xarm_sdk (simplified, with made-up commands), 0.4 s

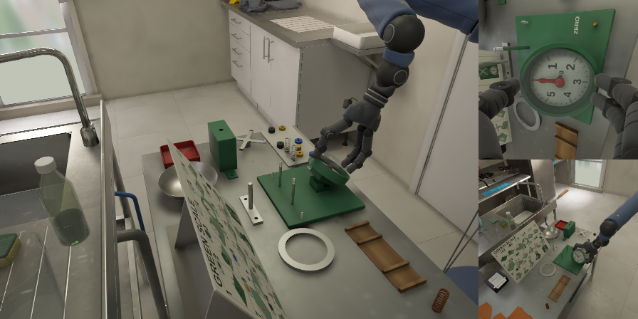R 654 -274 107, 51 0 -86, -86 0 -51, 103, tips 0 -65 177, 15 61 178, -15 61 178. Base. Camera 1149 415 650, -25 -79 -55, -95 32 -3
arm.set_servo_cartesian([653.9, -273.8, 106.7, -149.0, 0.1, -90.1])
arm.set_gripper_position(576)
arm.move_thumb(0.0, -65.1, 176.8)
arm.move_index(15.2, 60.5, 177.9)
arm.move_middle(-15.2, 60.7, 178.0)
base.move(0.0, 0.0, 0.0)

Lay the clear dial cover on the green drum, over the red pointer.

arm.set_servo_cartesian([655.4, -273.4, 103.4, -148.8, -0.3, -90.5])
arm.set_gripper_position(493)
arm.move_thumb(0.0, -62.7, 176.6)
arm.move_index(15.2, 58.0, 177.9)
arm.move_middle(-15.2, 58.2, 177.9)
base.move(0.0, 0.1, 0.0)
